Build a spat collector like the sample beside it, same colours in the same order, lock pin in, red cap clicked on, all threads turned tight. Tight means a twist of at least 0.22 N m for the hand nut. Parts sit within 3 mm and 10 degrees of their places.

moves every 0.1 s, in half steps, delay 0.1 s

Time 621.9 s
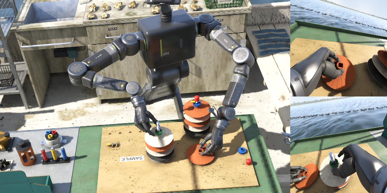C539 R484832602562574474461500408030t516516624i515578626m507543574r490540566l478539560e392790666 L540866595426566486481500598012t515472625i515433626m507456570r490459562l479460555e603795684

R450422507497520496500 L484400501500496500500t501492498i501509498m500500497l500500498
R456406502497526496500 L478392502500494500500t502490498i502510498m500500497r499500497l500499498
R459400499497530496500 L472388503500494500500t502488497i502511497m500500497l500499498e513456506
R461396497495532497500 L467390506500494500500t502486497i502513497m500500497r500499498e507456503
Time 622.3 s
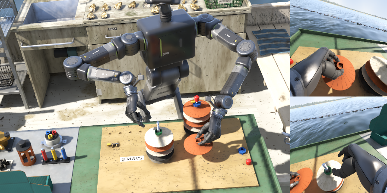C539 R474817602560572464448500414030t516516624i515578626m507543574r490540566l478539560e387785673 L537846594427566483477500597013t516473624i515434626m507456566r490460559l479460553e608787686

R465398496495532495500 L459392508500494500500t501485496i502514496m500499498l500499498e498452498
R471406497495532495500 L451398509500492500500t501484496i502514496r500499499e491456496
R475420498495532495500 L443402513500492502500t501485496m500499499r500499499
R484442499497528496500 L433408514498492500500
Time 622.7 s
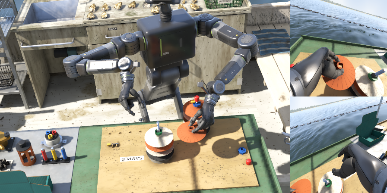C539 R466797601552569449431500428030t516516624i515578626m507543574r490540566l478539560e387782672 L528825595428566479472500596012t516472625i515434626m507456563r490459557l478458551e608779687

R490464500497520496500 L424420516500492500500i502515496r500499499e462468481
R496482503498512498500e508492488 L410436519500490500500e446474473
R498492502 L400456521500490500500e435482469
L398478521498490500500e429492468
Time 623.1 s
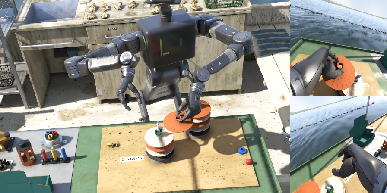C539 R464791600547567442422500437030t516516624i515578626m507543574r490540566l478539560e390781668 L512811598429566475466499594013t516472625i515434626m507455563r490458556l478458551e601772683

R503498504 L404498520498492500500e423504468
L421510515500492502500e432512474
L445514510
L471508507t501487496i502513496r499499500
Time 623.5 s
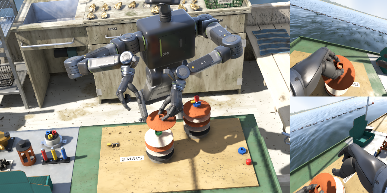C539 R464791600547567442422500437030t516516624i515578626m507543574r490540566l478539560e390780668 L493811600430566471461499592013t516472625i515434626m507455563r490458556l478458551e587772677

L489502506498498500500t501492498i501508498
Lt501493498i501507498m500500501l500500501
Lr500500501
Lm500500502
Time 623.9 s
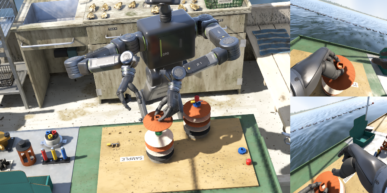C539 R464791600547567442422500437030t516516624i515578626m507543574r490540566l478539560e391780667 L491812601431565470460500592013t516473624i515433625m507455563r490457556l478458551e584774676

Lr500501501l501501501
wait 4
L503506506498502502500
L503516508499502504500
L503522508499500504500
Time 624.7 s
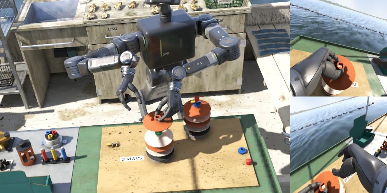C539 R464791600547567442422500437030t516516624i515578626m507543574r490540566l478539560e391780668 L491812601430565470460500592013t516473624i515433625m507455565r490458558l478459552e584774676

L503522504
L501530504
L500540502e493526497
L501544504e496524499
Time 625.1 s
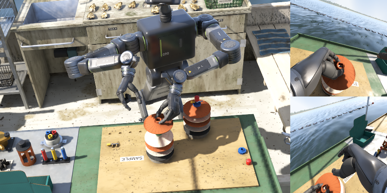C539 R464791600547567442422500437030t516516624i515578626m507543574r490540566l478539560e391780667 L491818601429564469460500592013t516473624i515433625m507455565r490458558l478459552e585779676

L502542502
L503536504
L501526504
L501520504
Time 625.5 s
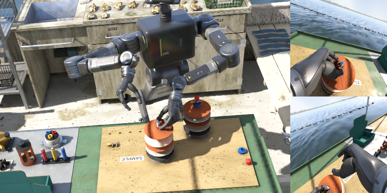C539 R464791600547567442422500437030t516516624i515578626m507543574r490540566l478539560e390780668 L491827601429564470460500592013t516473624i515433625m507455565r490458558l478459552e584785675

L501518504
L503514504t500492498i501509498
Lt499490498i501511497m500500499r500499499l500499500
L503498504t499492498i501509498l500499499
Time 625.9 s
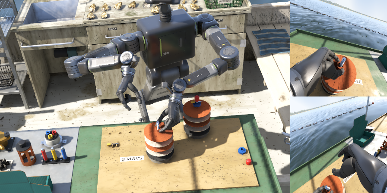C539 R464791600547567442422500437030t516516624i515578626m507543574r490540566l478539560e390780668 L491831601429564469460500592013t517472624i515433625m507455565r490458558l478459552e584788675

Lt499493499i500508499
Lt499492498i501509498
Lt500496499i501505499
Lt500500499i500500499l500500501
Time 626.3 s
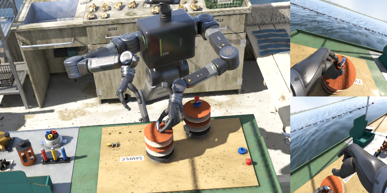C539 R464791600547567442422500437030t516516624i515578626m507543574r490540566l478539560e390780668 L491831601429564469460500592013t517472624i515433626m507455564r490457557l478458551e584788675

Lt500501500i500499500
Lt500502500i500498500
Lt500502500i500498500
Lt500503500i500497500
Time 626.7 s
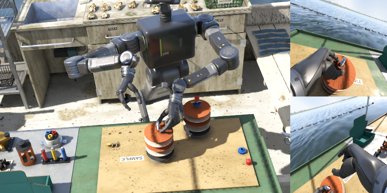C539 R464791600547567442422500437030t516516624i515578626m507543574r490540566l478539560e390780668 L491831601429564469460500592016t517474624i515431626m507455564r490457557l478458552e584788675

Lt499509500i500492500m500501504r500502503l501502502
Lt499511500i500491500m500501507r500501503l500501503
Lm499501507r500503504l501503504
Lm499500506r500501505l501502503
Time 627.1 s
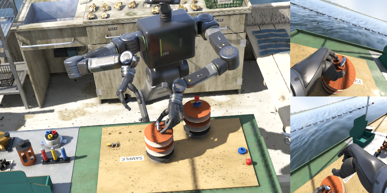C539 R464791600547567442422500437030t516516624i515578626m507543574r490540566l478539560e390780668 L491831601429564470460500592026t516481624i515424626m507456567r490459559l478460554e584788675

Lr500501505l501502503
Lm500500503r500500504l501500502
hold
Lr500500502l500500501
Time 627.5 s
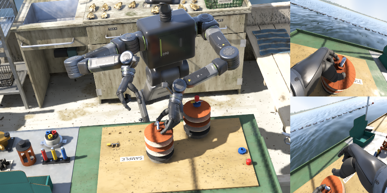C539 R464791600547567442422500437030t516516624i515578626m507543574r490540566l478539560e390780668 L491831601429564469460500592032t516486624i515421625m506456574r490460565l479462558e584788675

L509494506r500500501l500500501
L523486512
L541476515l500499501e539478511
L559468513500496500500e545470514
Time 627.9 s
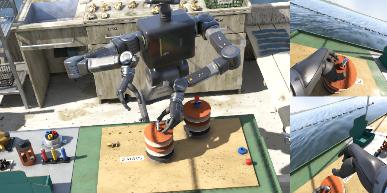C539 R464791600547567442422500437030t516516624i515578626m507543574r490540566l478539560e390780668 L493829602429564469460500592032t516486624i515421625m506457574r490460566l479462559e586787676

L578464506502490500500e552468519
L595466499502484500500e560472526
L607474496502482498500e560474530
L615484497502480498500e561482533
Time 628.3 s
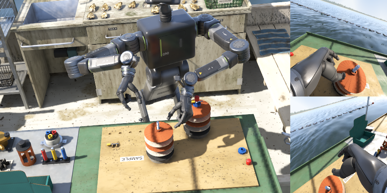C539 R464791600547567442422500437030t516516624i515578626m507543574r490540566l478539560e391780668 L510823603432564464453499588032t516486624i515421625m506457574r490460566l478461559e597782680

L614498503504478497500e560492536
L613512508504478497500e558502538
L612524512502478498500e556512540
L610532514502478498500e555516543
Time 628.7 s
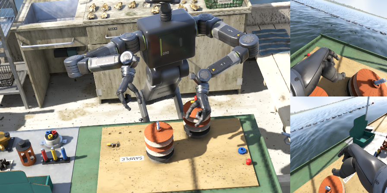C539 R464791600547567442422500437030t516516624i515578626m507543574r490540566l478539560e390779668 L533824603439566456441499580032t516486624i515421625m506457574r490460566l478461559e610780688

L607544517502478498500e546522538
L603548516502478498500e544524541
L599556516504478497500e538530538
L598556514502478498500e534532539
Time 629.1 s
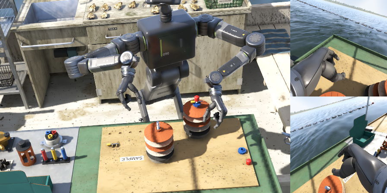C539 R464791600547567442422500437030t516516624i515578626m507543574r490540566l478539560e390780668 L554833606448568448429499570032t516486624i515421625m506457574r490460566l478461559e620784696

L592566515502478498500e527538534
L592570513502478498500e522536531
L590574512504478497500e517536527
L589574508503478495500e510538521
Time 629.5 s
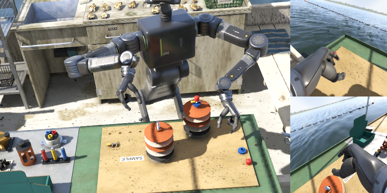C539 R464791600547567442422500437030t516516624i515578626m507543574r490540566l478539560e390780668 L573847608457569442419499559032t516486624i515421625m506457574r490460566l478461559e626790703

L584572503501478496500e506548519
L575570498502478498500e502556520
L562558497502480500500e496546511
L546540496502484498500
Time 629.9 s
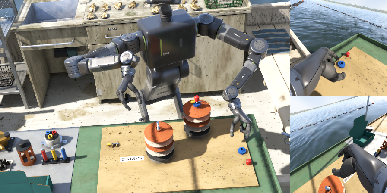C539 R464791600547567442422500437030t516516624i515578626m507543574r490540566l478539560e390780668 L590861608467571438411499546032t516486624i515421625m506457574r490460566l478461559e627800708

L528522495
L512510498500496500500
hold
hold
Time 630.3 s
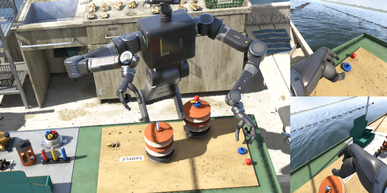C539 R464791600547567442422500437030t516516624i515578626m507543574r490540566l478539560e390780668 L595866607471572436409500541032t516486624i515421625m506457574r490460566l478461559e626804708

hold
hold
hold
L498496502
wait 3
